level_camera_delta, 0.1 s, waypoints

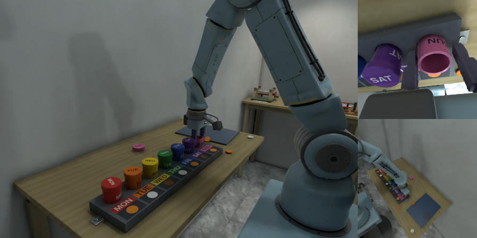R 66 297 732, 0 100 1, 57 -1 82, 46. Base. Camera 343, 1 28 96, 100 -3 0

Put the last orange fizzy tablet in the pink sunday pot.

R500480500500500500500 B500499500
